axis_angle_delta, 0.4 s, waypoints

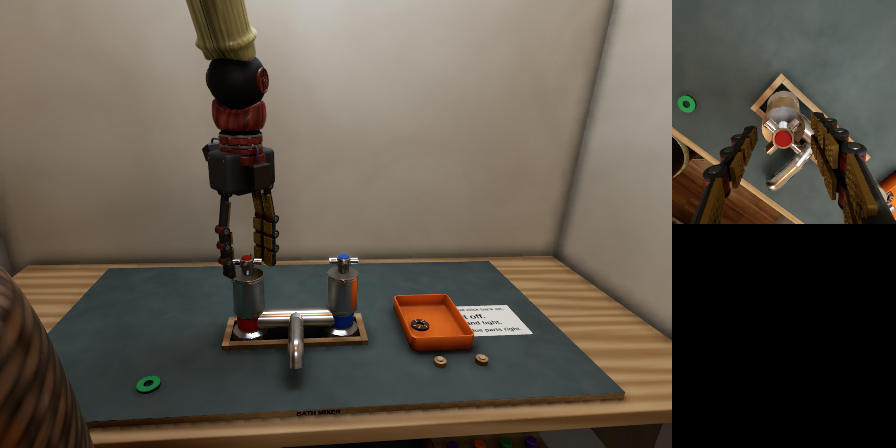R 587 -64 159, 0 0 -100, 85 -52 0, 61. Base. Camera -3 -287 448, 93 12 -34, 14 -99 3

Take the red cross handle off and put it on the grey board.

position: 0.1 0.0 -0.1; gripper: 2.1
base: 0.0 0.0 0.0
